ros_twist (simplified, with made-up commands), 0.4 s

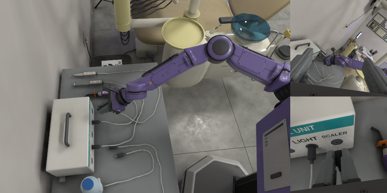R 760 -107 63, 71 24 -67, 33 -95 0, 15. L 487 250 410, 65 -76 -7, -66 -61 44, 94. Camera 501 264 931, 9 -48 -87, -97 -22 2

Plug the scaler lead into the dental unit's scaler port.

right_twist: {linear: {x: 0.028, y: 0.010, z: 0.000}, angular: {x: 0.00, y: 0.00, z: 0.00}}
right_gripper: {position: 0.000}
left_twist: {linear: {x: 0.000, y: 0.000, z: 0.000}, angular: {x: 0.00, y: 0.00, z: 0.00}}
left_gripper: {position: 0.094}
